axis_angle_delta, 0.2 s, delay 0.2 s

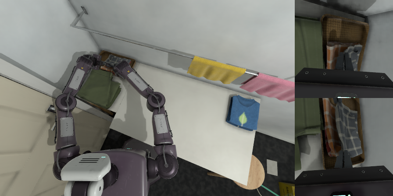R 734 73 93, 57 18 -80, 80 -34 50, 2. L 803 234 82, 48 -14 -87, 80 -34 49, 3. Base. Camera 170 -203 988, 32 8 -94, -2 -100 -9

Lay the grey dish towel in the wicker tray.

right position: -0.8 0.4 -1.6; rotation: 0.58 0.80 0.12 6.7; gripper: 0.0
left position: -0.6 0.4 -1.3; rotation: 0.44 0.90 -0.01 6.7; gripper: 0.5
base: 0.0 0.0 0.0
